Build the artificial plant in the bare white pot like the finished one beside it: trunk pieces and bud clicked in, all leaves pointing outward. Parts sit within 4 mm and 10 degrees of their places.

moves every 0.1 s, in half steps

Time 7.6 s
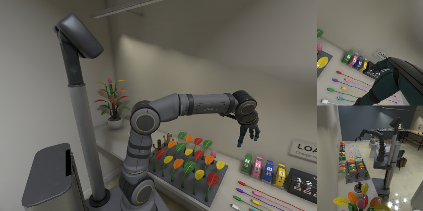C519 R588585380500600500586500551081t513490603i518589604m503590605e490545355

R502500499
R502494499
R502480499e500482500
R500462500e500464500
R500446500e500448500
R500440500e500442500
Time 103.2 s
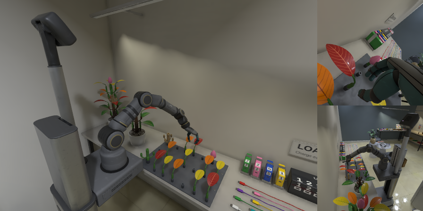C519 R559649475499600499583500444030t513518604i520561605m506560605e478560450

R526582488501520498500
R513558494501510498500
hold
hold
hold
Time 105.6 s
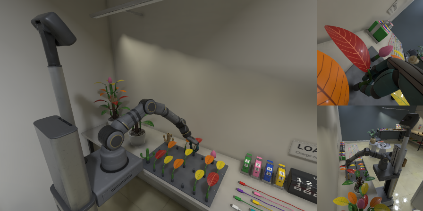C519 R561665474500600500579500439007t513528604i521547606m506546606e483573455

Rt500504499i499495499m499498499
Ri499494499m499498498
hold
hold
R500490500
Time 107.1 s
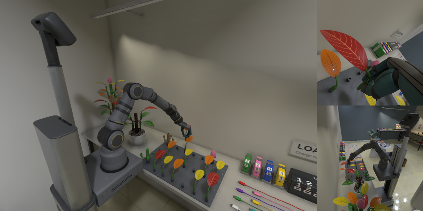C519 R543634477500600501597500475004t513529604i520546606m505546605e466546443

R375422529498422501500
R372432534498418501500
R373438538501416502500
R375444541501416502500
R375446543501414502500
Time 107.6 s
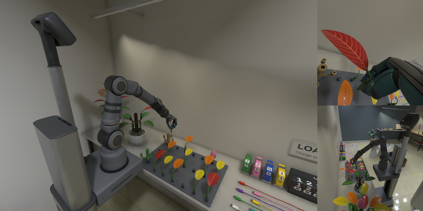C519 R518621483500600500596500530004t513529604i520546606m505546605e450534425

R376450547500414500500
R377452549500414500500
R376454554500414500500
R375454558501412502500
R372456561501414502500
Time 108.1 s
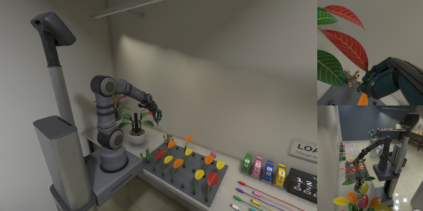C519 R494612492501600500563500577004t513529604i520546606m505546605e440532412

R371456565501414502500
R369456570501418502500
R365458573501420502500
R363458578501424502500
R361460581501430502500t500505499i499495498m500499500
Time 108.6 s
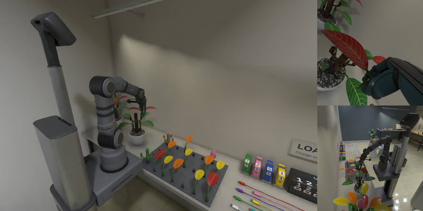C519 R468604506501600500515500599004t513529604i520546606m505546605e440532409

R366466582501442502500
R375472577501454502500
R393486567501470502500
R412498555501482502500
R439514539
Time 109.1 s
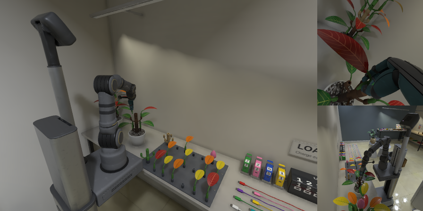C519 R445600519501600500489500599004t512529604i521545605m505546605e440532418

R463524523
R484522511
hold
hold
hold
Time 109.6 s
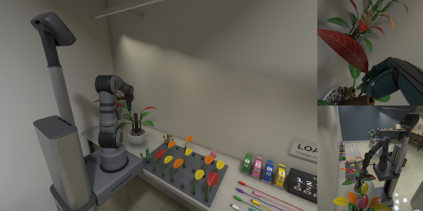C519 R442603521500600500488500599004t512529604i521545605m505546605e440533421

R502500499
Rt502506498m500498499
hold
hold
R504498499
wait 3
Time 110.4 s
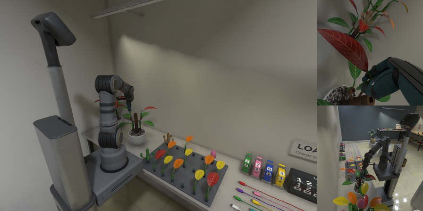C519 R442603521500600500488500599004t513529604i521545605m505546605e440533421

hold
R502506501500514500500
R502510501500524500500
R502518501500524500500
R502520501
R502524499
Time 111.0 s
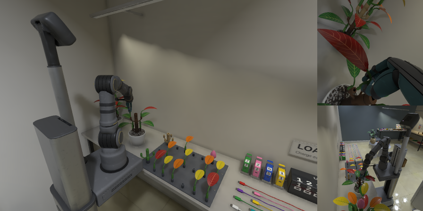C519 R442606521500600500499500600004t513529604i521545605m505546605e440533421

R502524499
R502518499
hold
hold
hold
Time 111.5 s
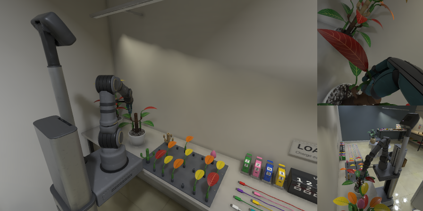C519 R442609521500600500500500600004t513529604i521545605m505546605e440533422

hold
R504506499
R505514496
R507520496
R508520498
R506514498
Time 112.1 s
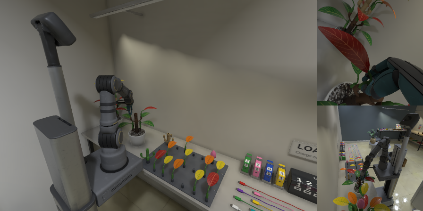C519 R443612521500600500500500600004t513529604i521545605m505546605e440533423

R504508499
hold
hold
hold
Rt501503499i499498499m500499499
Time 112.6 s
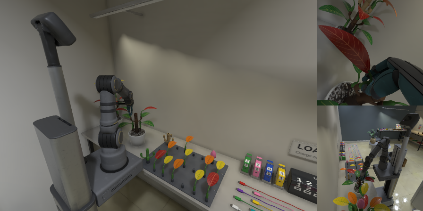C519 R443613521500600500500500600004t513529604i521545605m505546605e440533423

Rt500499500i500499500m500499500
Ri500501500m500501500
Rt500499500i500502500m500502500
Rt500498500i500503500m500503500
Rt500497500i500503500m500503500
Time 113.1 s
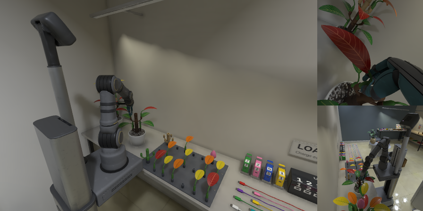C519 R443613521500600500500500600009t512526604i521548606m505548605e440533423

Rt500491500i500512499m500511500
Rt500491500i500513499m500512500
Rt500494500i499510500
hold
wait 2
R502494499t500500501
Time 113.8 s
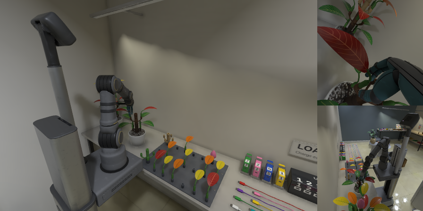C519 R443613521500600500500500600030t512518604i520560605m505561605e440533423

R502486499
R502466499
R502442499
R502426499
R502424499
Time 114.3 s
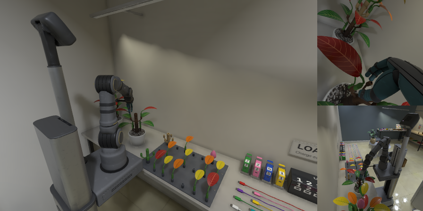C519 R443606521500600500500500600030t512518605i520560605m505561605e440533421

R502432499
R502444499
R502460499
R502476501
hold
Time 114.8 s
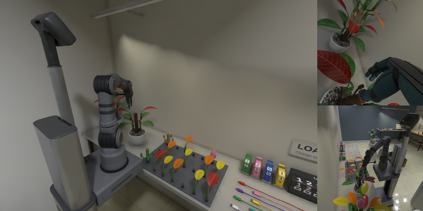C519 R443595521500600500500500600030t512518605i520560605m505561605e440532418

hold
hold
hold
B498503500
B493511500
B488520500
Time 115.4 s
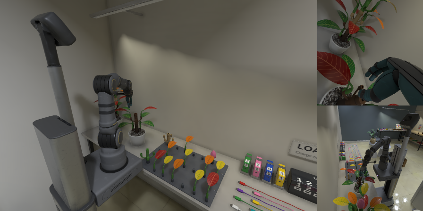C519 R442595521500600500500500600030t512518605i520560605m505561605e438532418

B488520500
hold
hold
hold
hold
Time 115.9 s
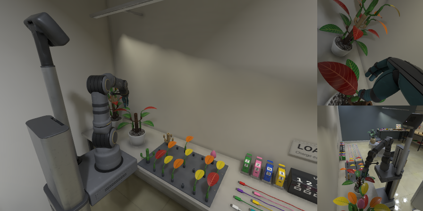C519 R436595522500600500500500600030t512518605i520560605m505561605e432532419

hold
hold
hold
R512496490
R527494477
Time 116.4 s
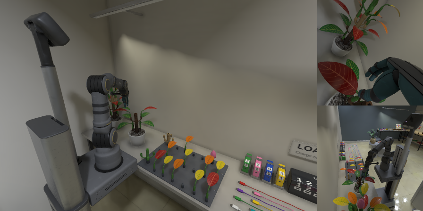C519 R436595521500600500500500600030t512518605i520560605m505561605e432532419

R556498450500506500500
R584504425500514500500
R606514402500526500500
R621522389500538500500
R626526383500548500500
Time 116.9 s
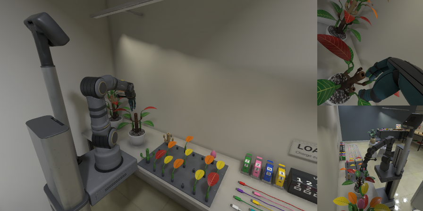C519 R453596505500600501514499599030t512518605i520560605m505561605e431532407

R625530381498554501500
R623532380498560501500
R623534380498564501500
R621536381498568499500
R618536379498572499500
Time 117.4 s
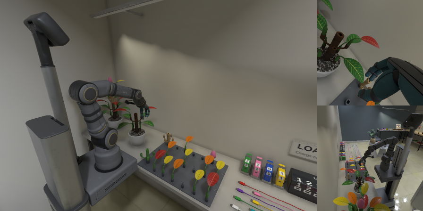C519 R477603482500600500552500585030t512518605i520560605m505561605e425535396

R617538380499576498500
R615538380499578498500
R613540381499578498500
R613542381498580501500
R611544381498580501500
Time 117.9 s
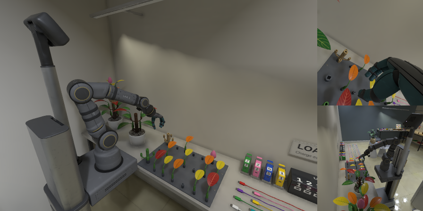C519 R499611459500600500588500548030t512518605i520560605m505561605e419535400

R609546382498580501500
R606548381498580499500
R606550381499580498500
R606552379499580498500
R604554379499580498500
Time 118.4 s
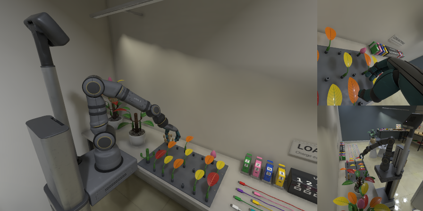C519 R520620436499600500600501496030t512518605i520560605m505561605e429532413

R602556380499578498500
R601558378499574498500
R601562376499572498500
R600566374499570498500
R596572375499566498500
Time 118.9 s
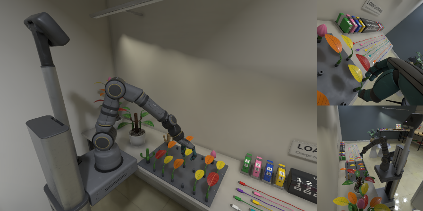C519 R539632412499600501586501448030t512518605i520560605m505561605e452536416

R595576376498562499500
R588582382498554499500
R580586391498548499500
R566588407499538498500
R552586428499530498500
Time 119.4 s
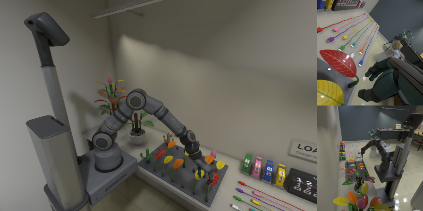C519 R555648391499600500564501423030t512518605i520560605m505561605e475549415

R532578455499520498500
R518564478
R508542493
hold
hold
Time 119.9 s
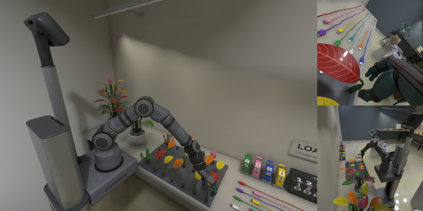C519 R558658387500600500558500419030t512518605i520560605m505561605e484558415

R500502500
hold
hold
hold
hold
R499498502
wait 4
R501508502t500506500i500495500m500496500
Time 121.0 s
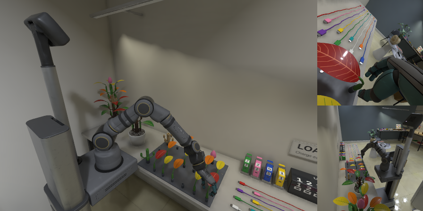C519 R558658387500600500558500419030t512518605i520560605m505561605e484558415

R501518502
R501528502500502500500t500506500i500495500m500496500
R501532502t500505500i500495500m500495500
R500530500t500505500i500495500
R498524501t500506500i500495500m500495500
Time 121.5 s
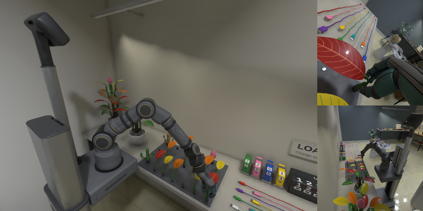C519 R558663387500600500558500418015t512526605i520553606m505554605e486561416

Rt500506500i500494500m500495500
Rt500506500i500494500m500495500
R500502500i500494500m500495500
R500502500t500501499i500500499m500495500
Rt501506498i499497499m500499499
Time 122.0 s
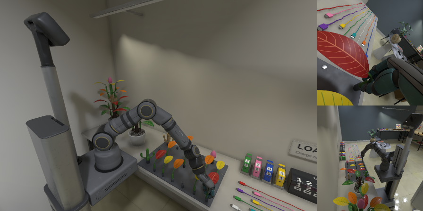C519 R558665387500600500558500418006t512530606i521548606m505549606e486562417

Rt501510496i499496498m500498498
Rt501508498i499496499m500500499
Rm500499499
Rm500498499
hold
R500494500
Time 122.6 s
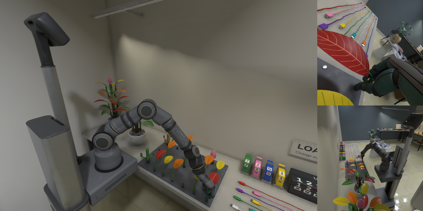C519 R558665387500600500558500418005t512531605i520548606m505549605e487562417

R500486500
R500470500
R501454502i499495498m500497499
R501428502
R499398502
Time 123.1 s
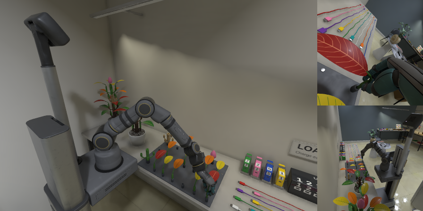C519 R558659387500600500558500418004t512531605i520547606m505549605e484558416

R495370510500498500500t501507498i499496499
R485350521
R473346537500488500500
R463350553500474500500t501508498
R452362569500456500500
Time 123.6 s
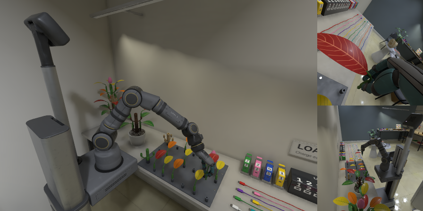C519 R555632392500600500562500421004t512532605i520548606m505549605e469544414

R443376582499442502500i499495498
R438392592499430502500
R434406599499420502500
R434420601500416500500
R434434601500414500500
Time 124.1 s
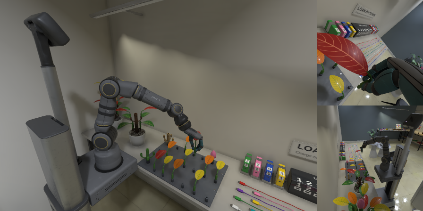C519 R543610409500600499590500457004t512532605i521547605m505549605e445534414

R435444599500414500500
R437452596500412500500
R437458596501410502500
R435462599502406501500
R435466599502404501500
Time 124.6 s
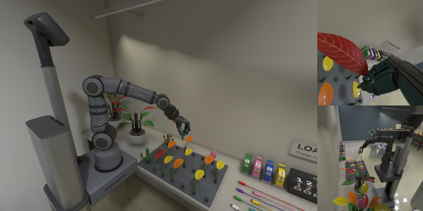C519 R529600427500600499599500515003t512532605i521547605m505549605e429532414

R434470599502402499500
R433474597502402499500e480502487
R433478597502402499500
R433480597501400502500
R432482595501400502500
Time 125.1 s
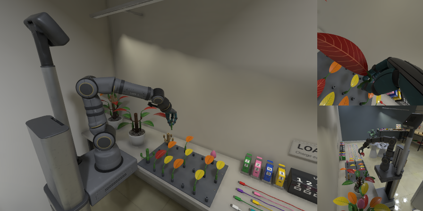C519 R516595446501600499569500572003t512532605i521547605m505549605e424533411

R432484595501400502500
R430488594501402502500
R428490594501402502500
R425492593501402502500t502507497m500496498
R425494593501404502500
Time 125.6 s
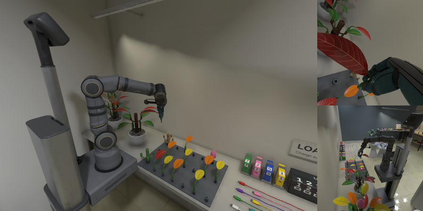C519 R501593464501600499510501600003t512532605i521547605m505549605e429532411

R424496594502404501500
R421498592501406502500
R417498593501406502500
R415500594501408502500
R413502595501410502500
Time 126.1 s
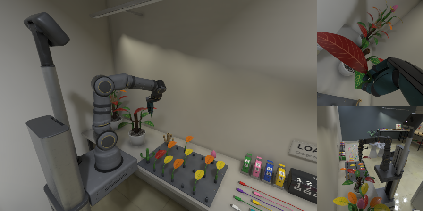C519 R485592482501600499448501585003t513532604i521547605m505549605e438532418

R410506596501414502500
R406510597501416502500
R401516596501422502500
R401522594501428502500
R408530584502438501500
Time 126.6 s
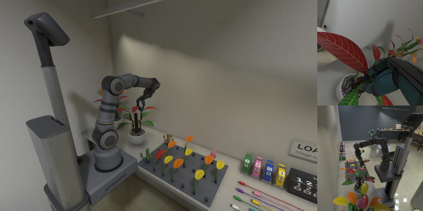C519 R466594501500600499410500544003t513532604i521547605m505549605e446536430

R421538571502448499500
R440544551502462499500
R462548532500474500500
R480540516
R493526506
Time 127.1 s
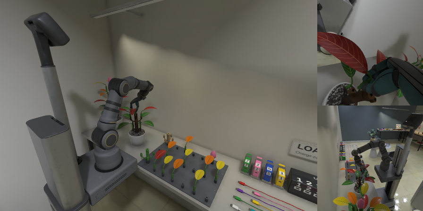C519 R454602511500600499402500518003t513532604i521547605m505549605e449540439

hold
hold
hold
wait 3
R503498497
hold
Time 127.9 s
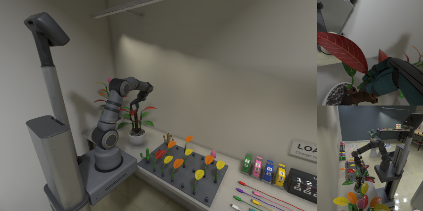C519 R454604511500600499402500518003t513532604i521547605m505549605e450540440

hold
hold
hold
R502512501
R502524501
R502530501
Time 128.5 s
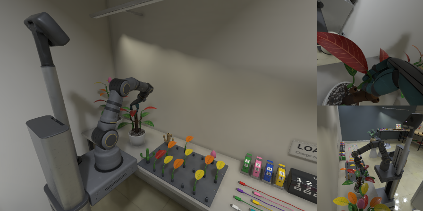C519 R454606511500600500402500518003t513532604i521547605m505549605e450540440

R502528499
R502520499
hold
hold
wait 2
R501506502
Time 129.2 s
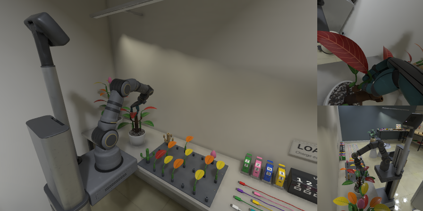C519 R454609511500600499402500518003t513532604i521547605m505549605e451541441

R503514503
R503520503
R503520503
R502514501
hold
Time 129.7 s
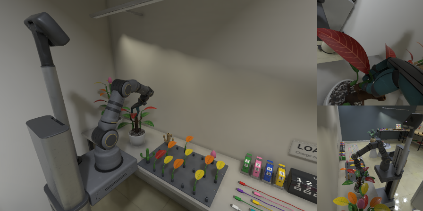C519 R455612512500600499402500518003t513532604i521547605m505549605e451542442

hold
hold
Rt500505499i499497499m500498499
Rt500502500i500499500m500499500
Rt500499500i500501500m500501500
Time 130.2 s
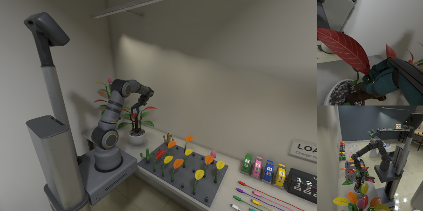C519 R455613512500600499402500518004t513531605i521547605m505549605e451542442

Ri500502500m500502500
Rt500498500i500502500m500502500
Rt500498500i500503500m500503500
Rt500494500i500507500m500506500
Rt500489500i500511500m500511501
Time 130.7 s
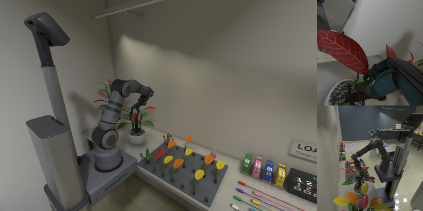C519 R455613512500600499402500518011t512528605i521551605m505553605e451542442

Ri499510500m500508501
Ri499506500
Rm500501500
hold
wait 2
R502496499
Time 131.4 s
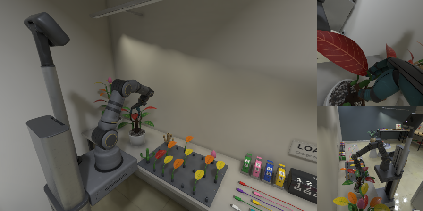C519 R455613512500600499402500518030t512518605i520561606m506560606e451542442

R502472499
R506444498
R517416489
R536404475502500499500
R565412451504506499500
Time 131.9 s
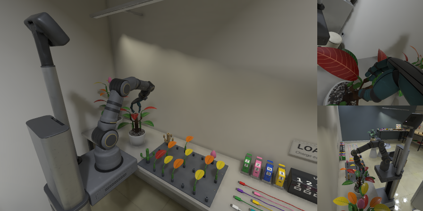C519 R458600510500600500402500518030t512518605i520561606m506560606e450540440

R587432428508512500500
R599464404512520498500
R602494386516526497500
R594522374519532494500
R584542369521536492500
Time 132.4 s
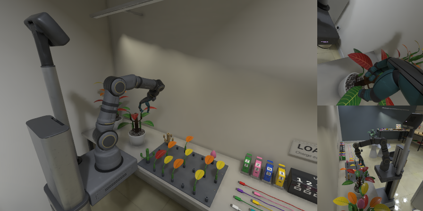C519 R476596491503599510406499533030t512518605i520561606m506560606e447536428

R571560366520536490500
R560574365520536490500
R548586367517536489500
R540594369516534489500
R531602372512528490500
